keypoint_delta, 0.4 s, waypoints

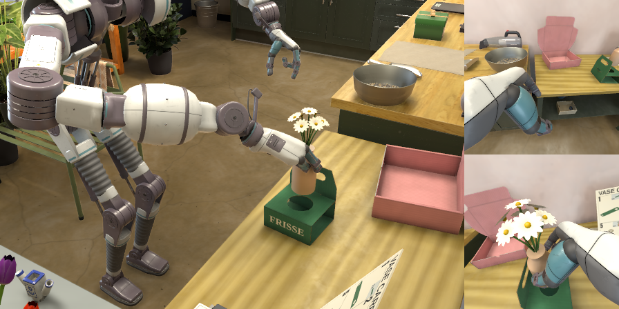R 179 708 1096, 47 75 47, 71 0 -71, 39, tips 21 16 154, 21 95 155, 9 55 79. L 178 720 1747, -21 84 -50, -93 -1 37, 47, tips 21 -12 153, 21 -104 155, 9 -54 93. Base. Camera 918, -1 53 85, 100 2 0

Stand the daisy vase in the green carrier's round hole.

R497524497511501490490500512t503519498i503481497m500500500 L499499500501499500501499500t500500500m500500500 B500500500
